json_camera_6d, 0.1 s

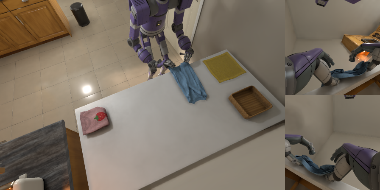R 270 -247 1245, 82 55 -19, 4 -38 -92, 47, tips 15 14 125, 21 76 125, 4 76 125, -12 76 122. L 378 -289 1255, -32 91 -27, 15 33 93, 46, tips 15 -15 125, 21 -76 126, 4 -76 125, -13 -76 122. Base. Camera 1833, -9 -47 -88
{"right": {"position": [0.270, -0.247, 1.245], "rotation": [0.577, -0.744, 0.337, 0.045, -0.383, -0.923], "gripper": 0.047, "thumb": [0.015, 0.014, 0.125], "index": [0.021, 0.076, 0.125], "middle": [0.004, 0.076, 0.125], "ring": [-0.012, 0.076, 0.122]}, "left": {"position": [0.378, -0.289, 1.255], "rotation": [-0.934, -0.263, 0.241, 0.148, 0.327, 0.933], "gripper": 0.046, "thumb": [0.015, -0.015, 0.125], "index": [0.021, -0.076, 0.126], "middle": [0.004, -0.076, 0.125], "ring": [-0.013, -0.076, 0.122]}, "base": [0.000, 0.000, 0.000]}

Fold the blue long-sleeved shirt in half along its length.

{"right": {"position": [0.270, -0.246, 1.247], "rotation": [0.577, -0.744, 0.336, 0.052, -0.378, -0.925], "gripper": 0.039, "thumb": [0.015, 0.018, 0.125], "index": [0.021, 0.072, 0.125], "middle": [0.004, 0.072, 0.125], "ring": [-0.012, 0.072, 0.122]}, "left": {"position": [0.378, -0.288, 1.257], "rotation": [-0.934, -0.262, 0.243, 0.152, 0.323, 0.934], "gripper": 0.038, "thumb": [0.015, -0.019, 0.125], "index": [0.021, -0.072, 0.126], "middle": [0.004, -0.072, 0.125], "ring": [-0.013, -0.072, 0.122]}, "base": [0.000, 0.000, 0.000]}
